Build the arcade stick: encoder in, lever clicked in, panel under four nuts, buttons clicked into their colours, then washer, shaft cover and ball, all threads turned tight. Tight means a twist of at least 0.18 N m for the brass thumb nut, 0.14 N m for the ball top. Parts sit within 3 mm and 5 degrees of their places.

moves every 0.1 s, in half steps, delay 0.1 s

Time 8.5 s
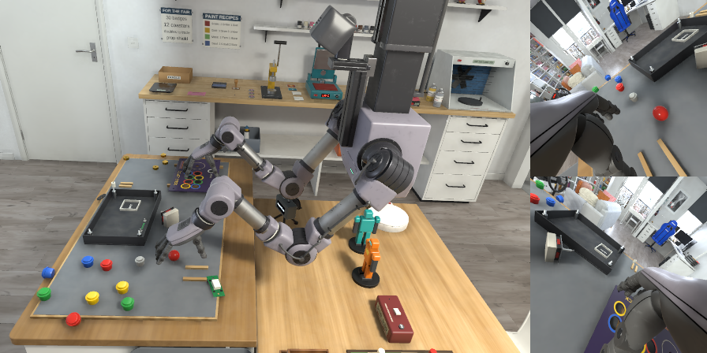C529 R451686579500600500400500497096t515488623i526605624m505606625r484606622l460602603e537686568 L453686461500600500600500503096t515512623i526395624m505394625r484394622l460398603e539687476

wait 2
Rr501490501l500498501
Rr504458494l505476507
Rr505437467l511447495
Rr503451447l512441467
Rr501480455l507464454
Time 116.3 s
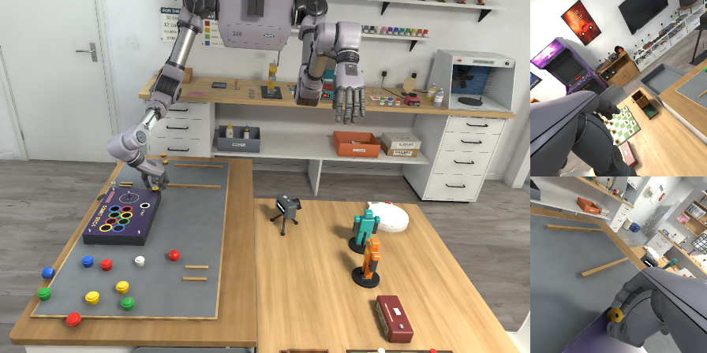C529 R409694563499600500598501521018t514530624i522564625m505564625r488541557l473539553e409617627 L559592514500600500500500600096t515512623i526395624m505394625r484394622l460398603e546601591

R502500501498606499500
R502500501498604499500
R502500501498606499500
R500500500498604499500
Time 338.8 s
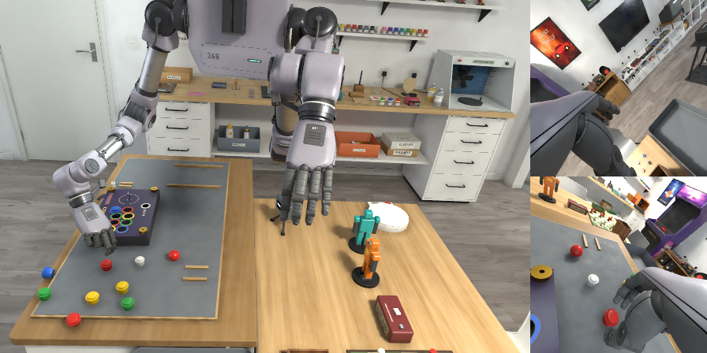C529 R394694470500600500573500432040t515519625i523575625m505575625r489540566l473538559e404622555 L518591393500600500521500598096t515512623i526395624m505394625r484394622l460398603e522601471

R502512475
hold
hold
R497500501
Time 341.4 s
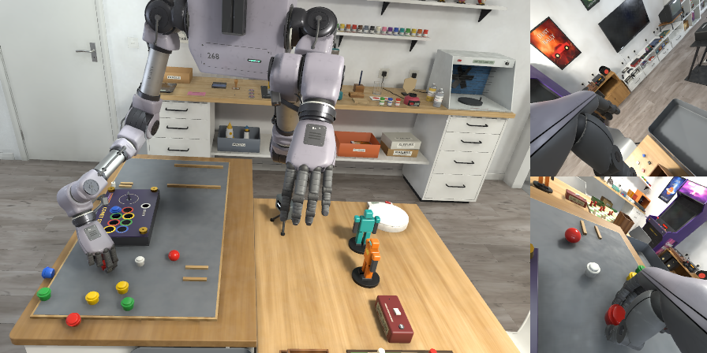C529 R395705468500600500573500432026t515526624i522568625m505566625r489540566l473538559e407623548 L518592394500600500521500598096t515512623i526395624m505394625r484394622l460398603e522601471

R500496500t501513497i500494499m500494498
R500478500r500500497
R499456508r500500497l500500498
R496442537m500494498l500500498
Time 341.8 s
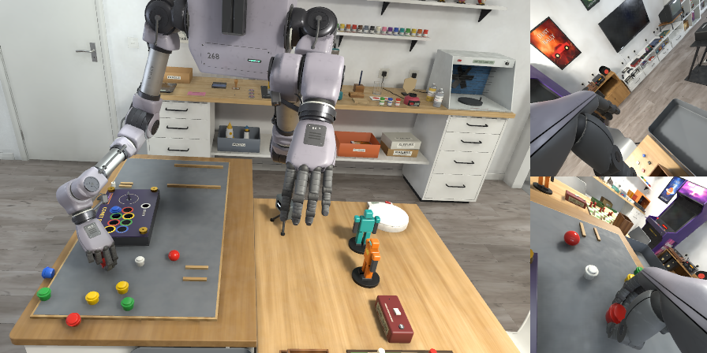C529 R395701468500600500573500432023t515529624i522568625m505566625r489541562l473538556e407623549 L518591393500600500521500598096t515512623i526395624m505394625r484394622l460398603e522601471

R497440571499498497500r500500497l500500498
R498454592499496497500l500501498
R498466605499496497500r500501497l500501498
R498480607499496497500
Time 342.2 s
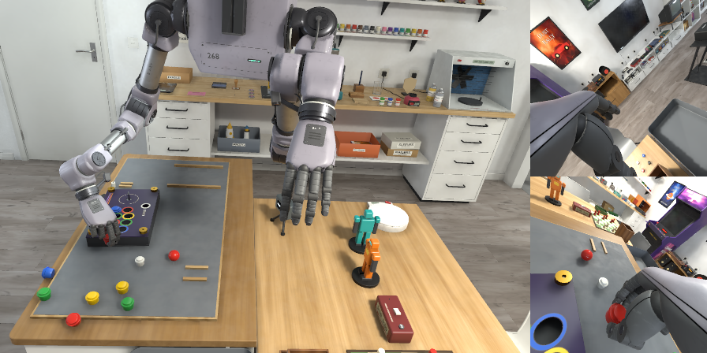C529 R394690484500600499574499433023t515529624i522568625m505566625r488541559l473538553e401620568 L518592394500600500521500598096t515512623i526395624m505394625r484394622l460398603e522601471

R496488611499496497500r500501498l500501498
R498492613499496497500
R498494613499496497500
R497500609499496497500r500501499l500501499
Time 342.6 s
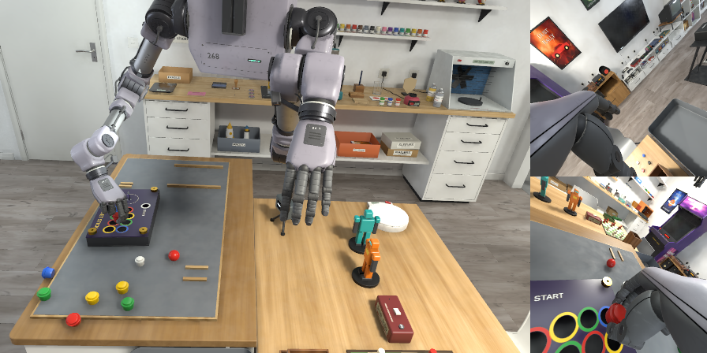C529 R393687508501600498576498435023t515529624i522568625m505566625r488542556l472539551e390606591 L518592394500600500521500598096t515512623i526395624m505394625r484394622l460398603e522601471

R496506604499496497500
R498514582
R500518557501498498500
R501512530
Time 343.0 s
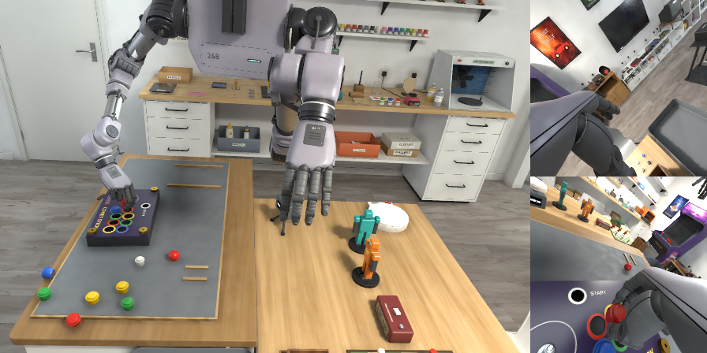C529 R393690529503600497578496437023t515529624i522568625m505566625r488543555l472540551e380589603 L518592394500600500521500598096t515512623i526395624m505394625r484394622l460398603e522601471

hold
hold
hold
R500502500
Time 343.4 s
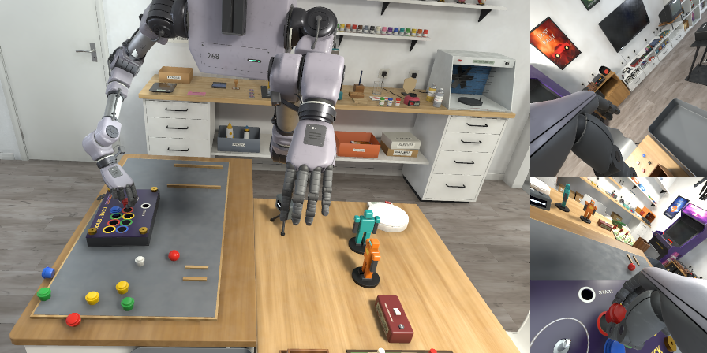C529 R393690530503600498578496437023t515529624i522568625m505566625r488543555l472540551e380589604 L518591393500600500521500598096t515512623i526395624m505394625r484394622l460398603e522601471

hold
R500502500
R497510501497500501500
R496518501497500503500
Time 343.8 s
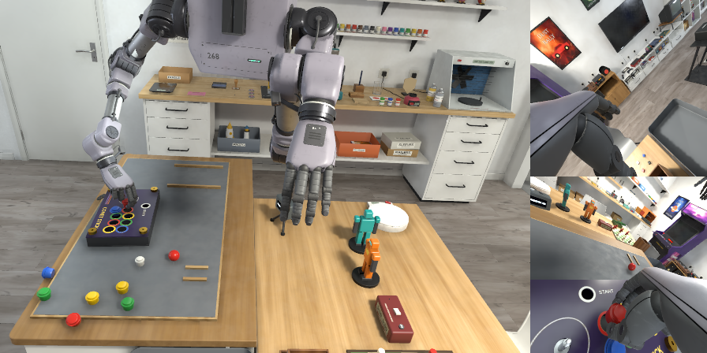C529 R393691530503600497578496437023t515529624i522568625m505566625r488543555l472540551e381589604 L518592393500600500521500598096t515512623i526395624m505394625r484394622l460398603e522601471

R497522501
R500518500
R500510500
hold
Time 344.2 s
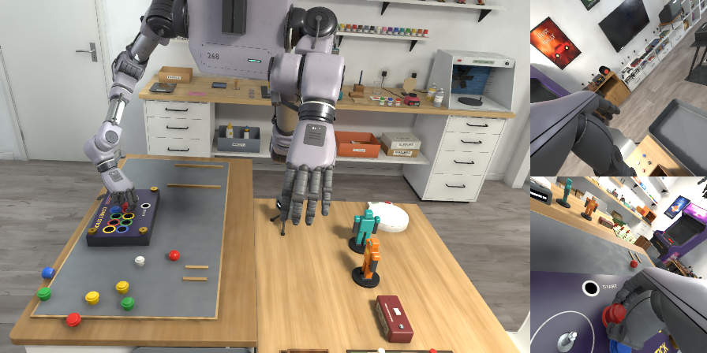C529 R392695530502600496578496437023t515529624i522568625m505566625r488543555l472540551e384592603 L518592394500600500521500598096t515512623i526395624m505394625r484394622l460398603e522601471

hold
Rt500508498i500496499m500496499
Rt500503500i500499500m500498500
Rt500499500i500501500m500501500
hold
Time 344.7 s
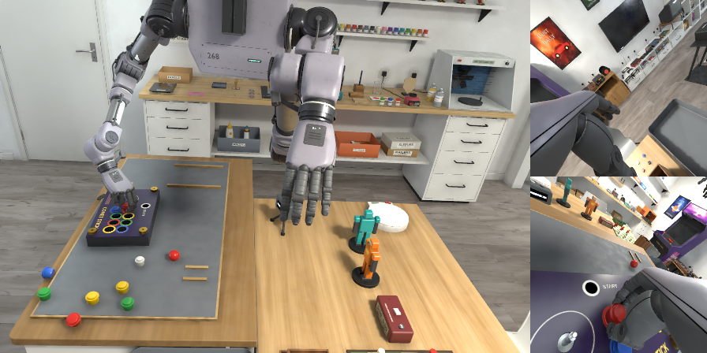C529 R392695530502600496578496437024t515528624i522568625m505567625r488543555l472540551e384593603 L518592394500600500521500598096t515512623i526395624m505394625r484394622l460398603e522601471

Rt500499500i500501500
Ri500501500m500501500
Rt500497500i500503500m500503500
Rt500492500i501506500m500508500r500499503l500499502
